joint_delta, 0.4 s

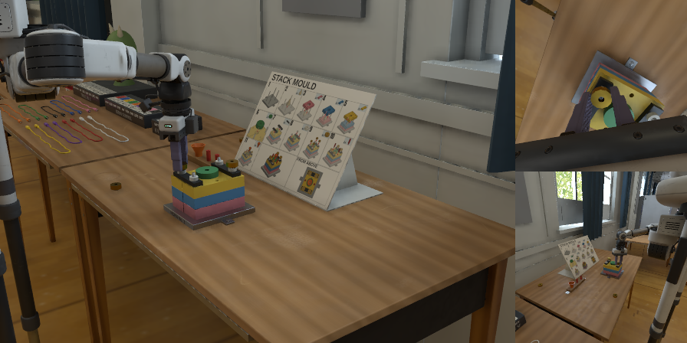R joints 83 104 -93 140 -84 77 84, 544 -69 126, 1 1 -100, 47 88 1, 29. Torso joints 659. Base. Camera 384 -1382 564, 24 91 -33, 96 -26 -2

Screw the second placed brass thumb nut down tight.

R502525492498509469948471 B500500500
